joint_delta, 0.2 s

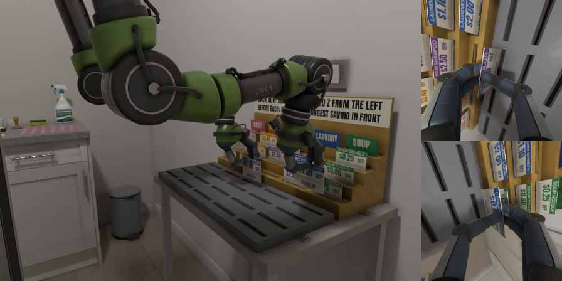R joints 1 5 95 10 -108 1, 554 -192 98, 53 15 -83, 85 -10 52, 0, tips 0 7 135, 12 19 147, -12 19 147. L joints -22 9 85 12 -97 22, 545 18 63, 53 -15 -84, -85 -9 -52, 0, tips 0 -8 135, 12 -19 146, -12 -19 146. Torso joints 791. Base. Camera 23 -637 305, 50 84 -20, 86 -51 -1

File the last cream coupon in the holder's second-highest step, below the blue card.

R464571487509454548500t500501500i500496499m500496498 L507523496500479497500t500500500i500504499m500504499 B500500500
